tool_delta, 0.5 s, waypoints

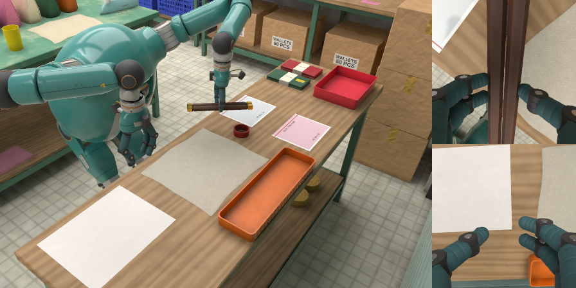R -189 657 823, 1 100 0, 59 0 81, 34, tips 0 -26 146, 12 25 147, -12 25 147. L 37 735 1219, 0 100 1, 8 1 -100, 30, tips 0 24 144, 12 -24 145, -12 -24 145. Base. Camera 867, 2 60 80, 100 -3 0

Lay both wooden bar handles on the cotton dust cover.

R490514511500500500501t500499499i500500500m500500500 L352576489499500567486t500472488i500524491m500524491 B500500500
